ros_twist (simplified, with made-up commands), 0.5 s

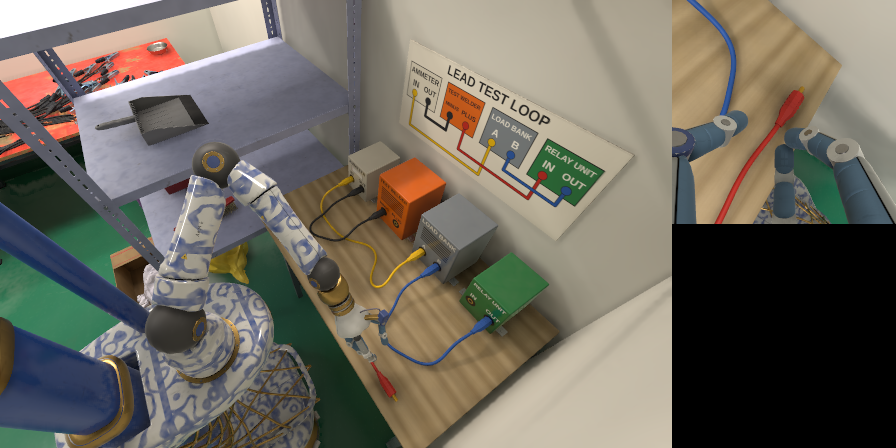R 402 -221 891, 11 -63 -76, -98 -17 0, 27, tips 0 -45 147, 8 4 146, -9 5 146. Base. Camera 246 -379 1708, 29 54 -79, 85 -52 -5

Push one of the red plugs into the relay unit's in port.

twist: {linear: {x: -0.034, y: -0.054, z: -0.072}, angular: {x: 0.00, y: 0.00, z: -0.31}}
gripper: {position: 0.027}
thumb: {thumb_x: 0.000, thumb_y: 0.000, thumb_z: 0.000}
index: {index_x: 0.000, index_y: 0.000, index_z: 0.000}
middle: {middle_x: 0.000, middle_y: 0.000, middle_z: 0.000}
cmd_vel: {linear: {x: 0.000, y: 0.000}, angular: {z: 0.000}}
